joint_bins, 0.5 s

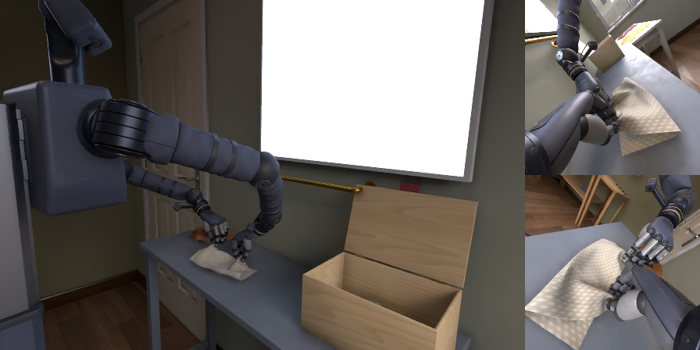R joints 74 21 -121 55 -26 45 79, 550 -88 21, -1 7 -100, -13 99 7, 1, tips 16 43 122, 20 58 124, 4 59 125, -13 54 122, -28 57 109. L joints 57 28 -86 68 124 -43 -82, 529 30 58, 0 -26 -96, 0 96 -26, 0, tips 16 -44 122, 21 -57 125, 4 -52 123, -13 -51 122, -28 -53 109. Torso joints 799. Camera -224 -815 506, 77 62 -15, 63 -77 1

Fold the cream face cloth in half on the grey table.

133 153 135 161 134 114 130 0 128 128 128 128 128 128 128 128 128 128 128 128 128 128 128 141 139 114 155 124 141 150 1 128 128 128 128 128 128 128 128 128 128 128 128 128 128 128 128
